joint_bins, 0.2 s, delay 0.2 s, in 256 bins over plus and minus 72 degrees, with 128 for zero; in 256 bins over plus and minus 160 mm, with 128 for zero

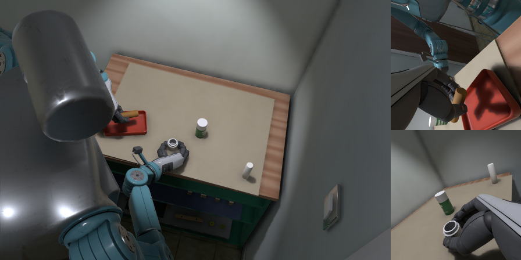R joints 31 4 -82 78 126 56 -14, 445 130 29, 47 78 -41, 86 -51 0, 27, tips 15 26 124, 20 67 125, 5 69 125. L joints -26 63 3 122 98 -43 -109, 331 279 72, 48 -15 -87, 18 98 -7, 14, tips 15 -31 124, 24 -59 125, 5 -62 125. Torso joints 243. Base. Camera 56 -473 1201, 34 44 -83, 87 -49 10

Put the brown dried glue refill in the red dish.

128 128 128 128 128 128 128 32 128 128 128 128 128 128 128 128 128 128 128 128 128 128 128 127 0 128 128 128 128 128 128 128 128 128 128 128 128 128
